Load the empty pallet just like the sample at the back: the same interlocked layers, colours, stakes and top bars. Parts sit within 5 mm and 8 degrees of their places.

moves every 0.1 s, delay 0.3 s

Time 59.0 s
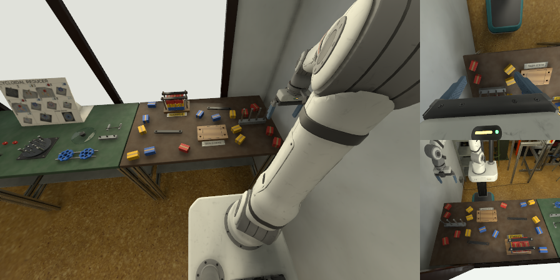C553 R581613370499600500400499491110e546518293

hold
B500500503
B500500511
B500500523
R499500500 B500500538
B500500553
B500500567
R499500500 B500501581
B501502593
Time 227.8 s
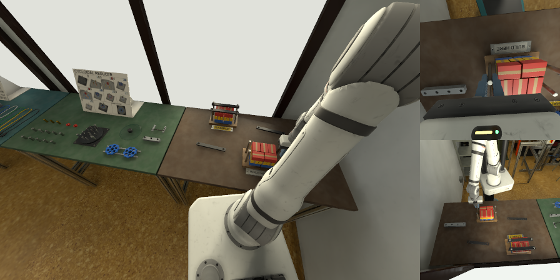C553 R592654343499600499402500517011e558522299

R500506500
R500503500
hold
hold
R500500500
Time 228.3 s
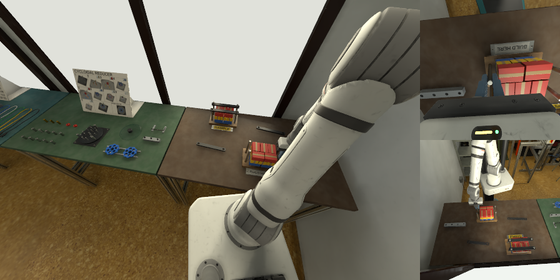C553 R592658343499600499402500517011e560523302

hold
R500500500500500500514
R500500500500500500510
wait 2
R500498499
R500489499
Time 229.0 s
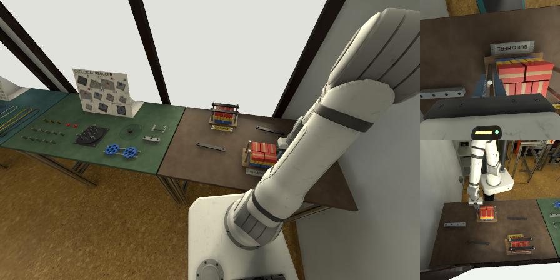C553 R592659344500600499402500517021e560524303

R500478502500499500500
R503468513500493500500
R506467527500484500517
R509482544500475500500
R511501555500468500500
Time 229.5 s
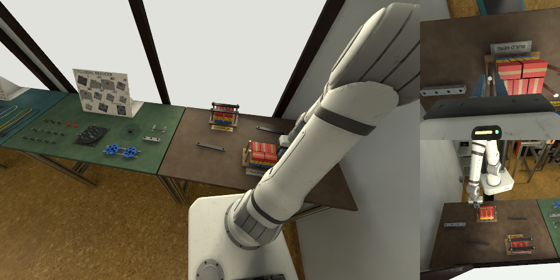C553 R592653344500600499401500516021e558522300

R512517561500465500500
R513523562500464500500
R512526560500465500500
R512528560501465500500
R512530559501466500500
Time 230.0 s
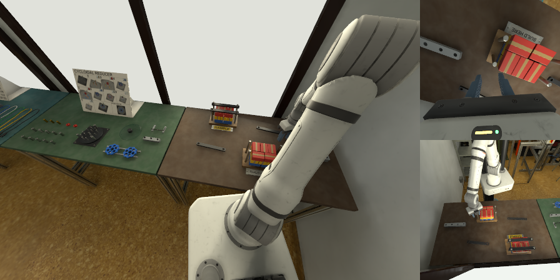C553 R597650369500600499406499466038e560526309

R512532557501466500500
R511534555501468500500
R510534550501471499500
R508528536501479499500
R505520522501487500500
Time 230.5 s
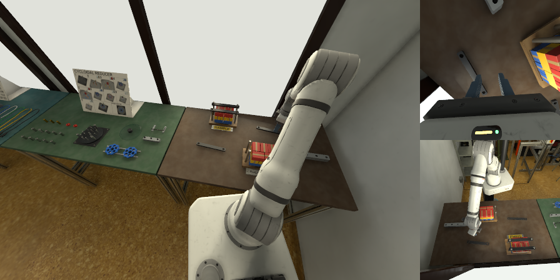C553 R603665399499600499443499418038e569545334

R503512510501493500500
R501507504
hold
hold
hold
